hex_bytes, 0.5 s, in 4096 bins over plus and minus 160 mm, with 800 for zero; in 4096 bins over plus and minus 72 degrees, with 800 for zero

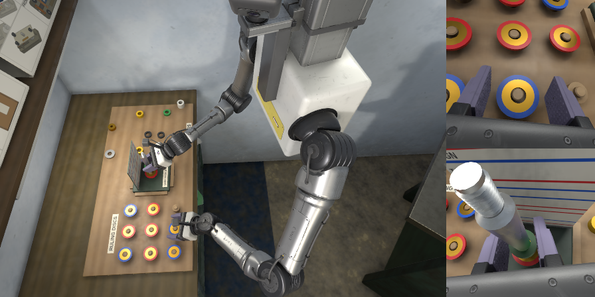R -315 1100 574, -81 53 -26, -31 0 95, 33. L -196 1171 339, -84 53 10, 12 0 99, 69. Base. Camera 2068, 0 86 51, 100 1 0

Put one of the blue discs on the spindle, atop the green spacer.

6647FE9038008008008227F08008077FF8098007DC800800800
